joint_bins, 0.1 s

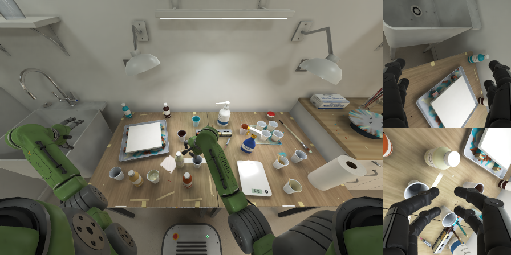R joints -22 -29 78 65 39 -104 18, 513 4 201, 37 27 -89, 70 54 46, 22, tips 18 -19 146, 18 19 146, -18 19 147, -18 -19 146. L joints 50 1 68 50 45 -92 149, 536 625 311, 64 30 -71, 77 -29 57, 126, tips 18 74 147, 18 -74 147, -18 -74 147, -18 74 147. Torso joints 736. Base. Head 0 48. Camera 112 2 831, 67 0 -74, 0 -100 0

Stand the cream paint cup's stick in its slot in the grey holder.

122 127 128 128 132 130 127 45 128 128 128 128 128 128 128 128 128 128 128 128 128 128 128 128 128 128 128 255 128 128 128 128 128 128 128 128 128 128 128 128 128 128 128 128 128 128
